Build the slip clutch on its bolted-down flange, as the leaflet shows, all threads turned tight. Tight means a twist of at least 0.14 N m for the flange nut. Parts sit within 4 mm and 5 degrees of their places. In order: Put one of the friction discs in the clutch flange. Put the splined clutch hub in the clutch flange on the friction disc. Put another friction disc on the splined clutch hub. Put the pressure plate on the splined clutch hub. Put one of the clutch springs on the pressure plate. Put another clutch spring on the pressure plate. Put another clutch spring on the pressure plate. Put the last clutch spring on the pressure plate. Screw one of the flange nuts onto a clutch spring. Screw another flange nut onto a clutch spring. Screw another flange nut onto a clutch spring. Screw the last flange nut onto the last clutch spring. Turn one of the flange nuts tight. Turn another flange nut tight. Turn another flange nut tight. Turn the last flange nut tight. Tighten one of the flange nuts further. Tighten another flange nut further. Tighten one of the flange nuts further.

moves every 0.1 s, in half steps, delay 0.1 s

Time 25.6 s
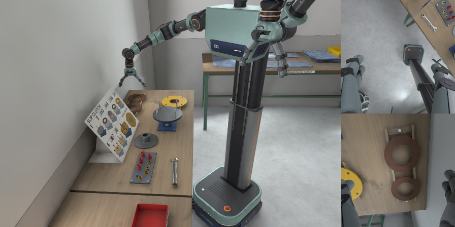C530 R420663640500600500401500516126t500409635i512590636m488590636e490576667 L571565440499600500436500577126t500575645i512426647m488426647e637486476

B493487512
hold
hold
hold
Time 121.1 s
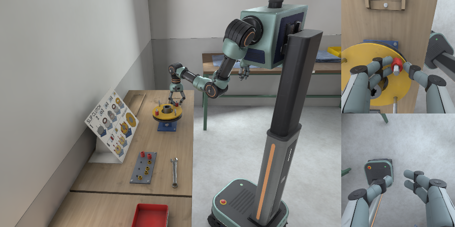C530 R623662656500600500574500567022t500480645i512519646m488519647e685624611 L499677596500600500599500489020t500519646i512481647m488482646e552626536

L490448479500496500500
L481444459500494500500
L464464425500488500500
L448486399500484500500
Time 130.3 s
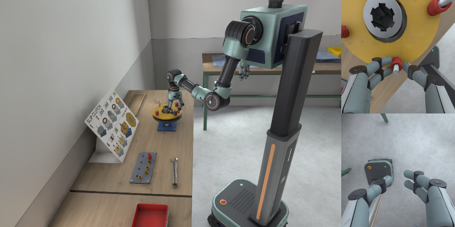C530 R623662656500600500574500567022t500480645i512519646m488519647e685624611 L497677567500600500592500540018t500517646i512480647m488482646e548630508

L500464496
L492448480i500494500
L481442459
L462464424
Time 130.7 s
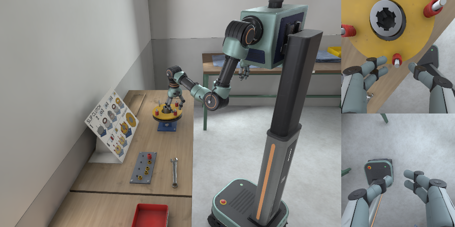C530 R623662656500600500574500567022t500480645i512519646m488519647e685624611 L496670566500600500592500540041t500529646i512470647m488472646e546629506

L449494397
L442512385
L440520384
L444528390
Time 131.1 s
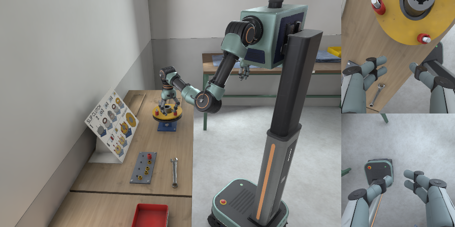C530 R623662656500600500574500567022t500480645i512519646m488519647e685624611 L486667546500600500592500540043t500531646i512470647m488471646e532619482

L447536394
L450544396
L448548395
L447548394
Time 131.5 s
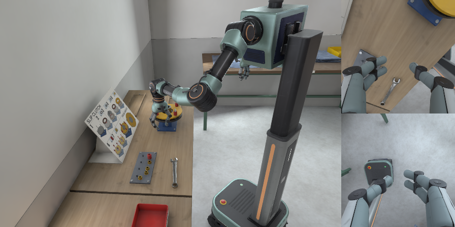C530 R623662656500600500574500567022t500480645i512519646m488519647e685624611 L475675524501600500592499540043t500531646i512470647m488471646e524602463

L448548395
L454544402499498502500
L462538417
L476534445
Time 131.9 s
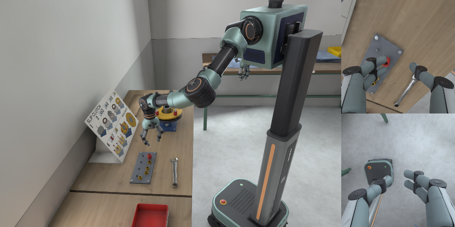C530 R623662656500600500574500567022t500480645i512519646m488519647e685624611 L463686502501600500591499541043t500531646i512470647m488471646e522595458

L489530469
L497516489
hold
hold
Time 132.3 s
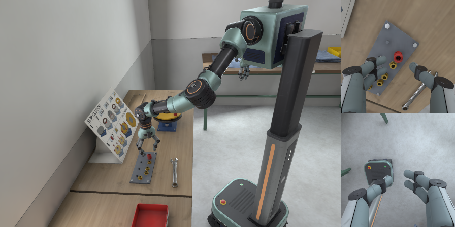C530 R623662656500600500574500567022t500480645i512519646m488519647e685624611 L459692494501600500591499541043t500531646i512470647m488471646e522598460

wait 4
L502496501
hold
hold
hold
L503516504502500501500t500494500i500505500m500505500
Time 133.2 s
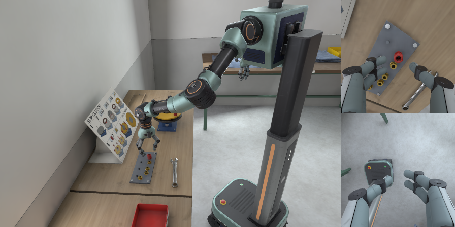C530 R623662656500600500574500567022t500480645i512519646m488519647e685624611 L459692494500600500591500541043t500531646i512470647m488471646e522598460

L504532505
L504540505t500494500i500505500
L502538501t500494500i500505500m500505500
L503524499t500494500i500505500m500504500
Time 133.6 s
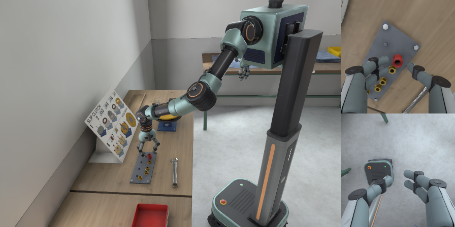C530 R623662656500600500574500567022t500480645i512519646m488519647e685624611 L459698495500600501591500541033t500525646i512475647m488475646e524603464

Lt500494500i500505500m500504500
L503498499500500500500t500494500i500505500m500504500
Lt500494500i500505500m500504500
Lt500494500i500505500m500504500
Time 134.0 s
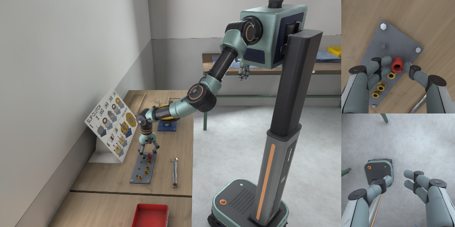C530 R623662656500600500574500567022t500480645i512519646m488519647e685624611 L459701495500600500591500541021t500518646i512480647m488479646e524605466

Lt500499499i500502500m500504500
Li500500499m500504500
L503494499t500495499i500503499m500501500
L503482499t500489497i500507498m500503499
